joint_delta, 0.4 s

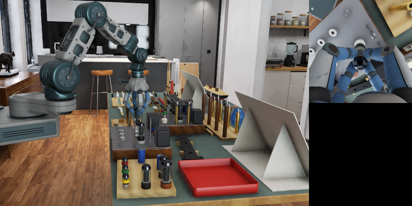R joints 55 -69 24 105 0 50 27, 530 -49 151, 0 0 -100, 97 -24 0, 22, tips 0 -22 156, 20 0 157, 0 19 156, -20 0 157. Torso joints 592. Base. Camera -113 -1197 470, 53 82 -21, 84 -54 2

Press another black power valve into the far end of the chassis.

R501499513509500479500485t500532479i454497463m500457464r545497464 B500500500
